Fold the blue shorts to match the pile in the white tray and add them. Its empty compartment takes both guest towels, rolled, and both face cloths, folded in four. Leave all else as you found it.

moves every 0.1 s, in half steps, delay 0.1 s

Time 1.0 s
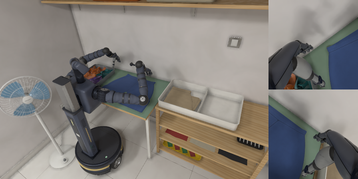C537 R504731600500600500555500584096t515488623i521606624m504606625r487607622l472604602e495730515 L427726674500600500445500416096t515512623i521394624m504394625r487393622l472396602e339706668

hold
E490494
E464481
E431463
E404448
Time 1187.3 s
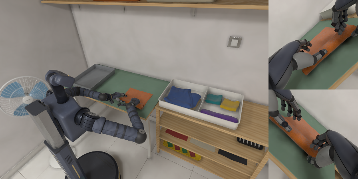C537 R473769543505593537522462590025t515527624i521567625m504567625r487568622l472570609e486730425 L442769562530593522431537438044t568435605i525375613m504377625r485393622l467411607e339739574

Lt492483484i501493493m500488489r499483485l498485489
Lt494494496r500495495l499492493
Lt496497499m500499499l499495495
Rt515504501i500511501m500505502r500501500 Lt496498501
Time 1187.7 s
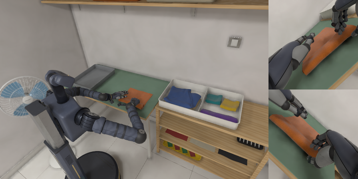C537 R473769543505593537522462590025t515527624i521567625m504567625r487568621l472570609e486730425 L442769562530593522431537438031t560398574i527357598m504346602r482356598l461380589e339739574

Rt539524492i502536498m500524505r499513503l499504500 Lr500499498l499498497
Rt550543477i504557487m500556498r498539500l495517499 Lt501501500m500501500
Rt535557461i505561473m501568484r496563485l491534492 Lt501500500m500501500
Rt503557455i503537478m501557474r497558476l490541483 Lt499500500m500501500r500499498l500499499
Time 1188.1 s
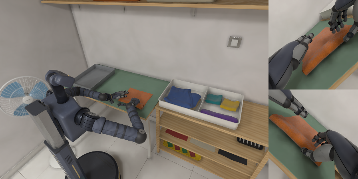C537 R473769543505593537522462590036t553547618i523602624m504594631r486584625l471576609e486730425 L442769562530593522431537438028t556396574i527356597m504350606r483356599l460378586e339739574

Rt490537470r498532481l494532482 Lm500495494l500498498
Rt492516486i501505494m500512489l497516488
Rt494506496i501505494m500505494r499507493l499506494 Ll500498498
R499502498t496502500m500503497r500505495l499502497 L500502500
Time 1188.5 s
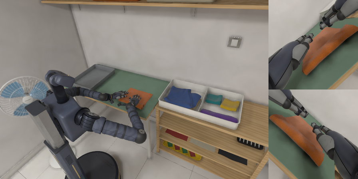C537 R473769543505593537522462590028t560602575i526639601m504651605r483639603l461618591e486730425 L442769562530593522431537438028t555396574i527356597m504350607r483358601l460377585e339739574

R498508497503500500500t495501502i500502498r500504496l499503496 L498508497502498499500m500501500
R495516494504500499500t498500501l499503496 L495516494503498498500
R493526491506500498500 L494526489505500496500m500497495
R491532489509500498500 L494532489505500493500e491518492
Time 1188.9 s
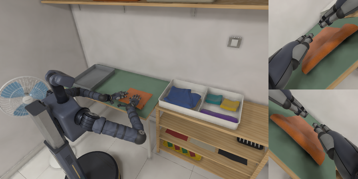C537 R473771543505592539522461589030t555604575i527643597m504654602r483644598l460622586e485732424 L442771562531592523432539438027t555396574i527356597m504352609r483358601l460376585e338740574

R493534491509500498500 L494534489507500492500e490518490
R494536492509500498500 L495536491507500492500e490522487
R495536494509500498500 L497536492507500492500e492522486
R496536495509500498500 L498538494505500493500
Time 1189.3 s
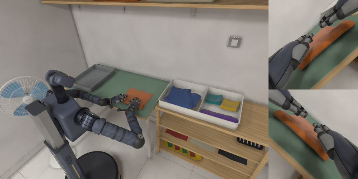C537 R471778541507589545522455587030t556604574i527643597m504654602r483644598l460623585e481738420 L441778560536589527434545440028t555396574i527356597m504350606r483358601l460376585e336745571

R499534498506500498500 L500534497503500495500m500501500
R497538500504500499500 L499536498503500498500m500497496
R497536500504500499500 L500536500503500498500
R499536498 L500536500502500496500
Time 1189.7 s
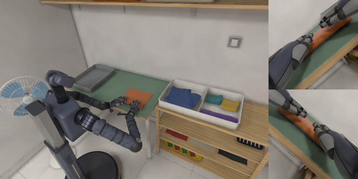C537 R471786541508587549521450584030t556604574i527643597m504654602r483644598l460623585e477744418 L441786559539587530435549442027t555396574i527356597m504352608r483358601l460376585e335749568

R500528500502500499500 L500528500
R498520501 L499520498502500499500
R500508500502500499500
Lm500496495r499497496
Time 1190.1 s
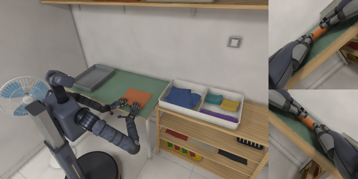C537 R470792541508586550521449584030t556604574i527643597m504654602r483644598l460623585e474749418 L441792559541586532436551442028t555396574i527356597m504350606r483357601l460376585e334752566

L500502500m500500499r499497495e502496503
Lm500499498r499496495e502496503
Lm500499497r499496494
Rl501500501 Lm500494491r499496494
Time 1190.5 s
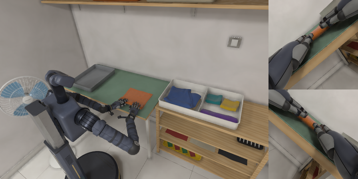C537 R470792540508586551520449583030t556604574i527643597m504654602r483644598l460623585e473749417 L441792559541586532436552443028t555396574i527356597m504350607r482356599l460376584e334752566

Lm500494490r500498496l499499498
Lm500495490r500499498
Lm500499496
Lm500501502l500499498
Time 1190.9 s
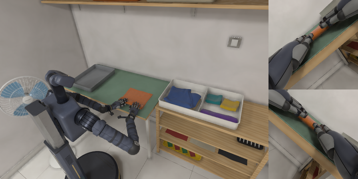C537 R470792540508586551520449583030t556604574i527643597m504654602r483644598l461623585e473749417 L441792559541586532436552443030t555396574i527356597m504345599r482356599l460377585e334752566

Rl499500500 Lm500499501l500499497
R502502503 L501500504m500501503r500497496l500499497
R505502509l499500499 L505500509m500502503r500497495l499498496
R510500515 L510502515m500502503r500497494l499497494
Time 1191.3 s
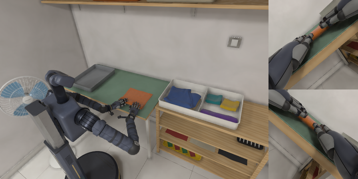C537 R470792541509586551520449583030t556604574i527643597m504654602r483644598l460623585e473749418 L441792559541586532436552443031t555396574i527356597m504345599r482357600l460377586e334752566

R512500519l500500499 L512502519r500497494l499497493
R512498521l500499499 L512500521r500498496l499497495
R512498521l500499499 L512498521r500499498l500501500
R512498521l500500499e509492524 L512498521r500501502l501502503
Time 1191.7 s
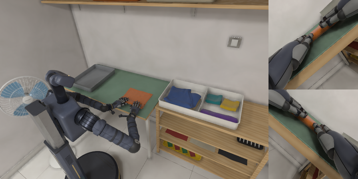C537 R473792545509586551520449583030t556604574i527643597m504654602r483644598l461621588e474749422 L444792563540586532436551442030t555396574i527356597m504346602r482354595l459374580e335750567

R512500521l499503493 L512500521l501502504
R513500523498502501500l499505492 L513500520l500502503
R513502520 L512500521e511490507
R513498520l500500501 L512498521l500501501
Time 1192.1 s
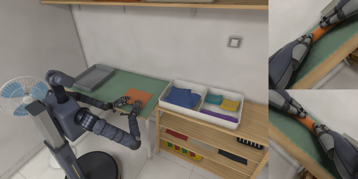C537 R476792550508586550521449583030t556604574i527643597m504654602r483644598l460623583e476748427 L447792568541586532436551442030t555396574i527356597m504347602r483355597l460377585e337749568

R513498520 L512498521498500501500t501500500
R512498521 L513498520
R512498521 L512500521
R512500521 L512500521t499500500
